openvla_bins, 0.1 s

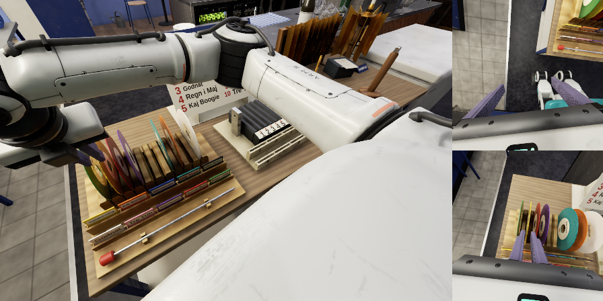R -293 16 404, -25 28 93, 85 -40 35, 16. L -343 241 109, 0 66 75, 68 -55 49, 128. Base. Head -41 49. Camera 1304, 0 -66 -75

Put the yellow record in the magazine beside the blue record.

128 128 129 128 129 128 31 128 128 128 128 128 128 255 128 128 128 128 128
